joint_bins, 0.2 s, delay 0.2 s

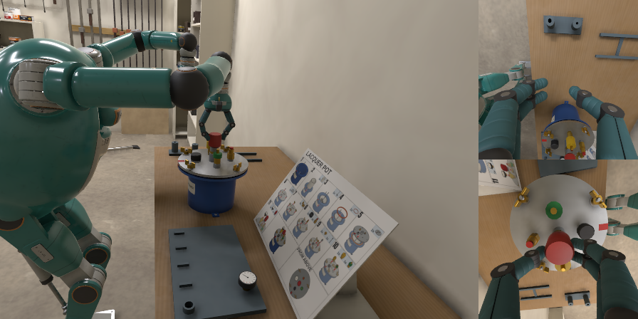R joints 105 46 -66 93 -86 97 76, 498 -66 255, 0 0 -100, -99 10 0, 34, tips 0 -25 144, 12 26 146, -12 25 146. L joints 110 86 -75 115 -72 91 54, 433 272 300, 1 0 -100, 100 0 1, 33, tips 0 26 146, 12 -24 147, -12 -25 147. Torso joints 436. Base. Camera 296 -1024 561, 27 89 -37, 96 -26 9

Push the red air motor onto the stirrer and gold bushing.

130 129 130 128 130 131 128 39 128 128 128 128 128 128 128 128 128 128 128 128 129 128 128 128 66 128 128 128 128 128 128 128 128 128 128 128 128 128
